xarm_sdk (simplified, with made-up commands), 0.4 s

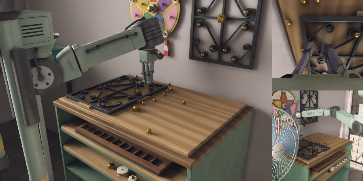R 833 85 63, 2 0 -100, -100 0 -2, 24. Base. Camera -136 -697 477, 70 62 -36, 66 -75 -2
arm.set_servo_cartesian([833.4, 85.0, 63.2, -179.1, 0.2, -90.3])
arm.set_gripper_position(169)
base.move(0.0, 0.0, 0.0)

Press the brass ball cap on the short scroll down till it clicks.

arm.set_servo_cartesian([832.3, 84.6, 46.0, -179.9, -0.1, -90.3])
base.move(-0.1, 0.0, 0.0)
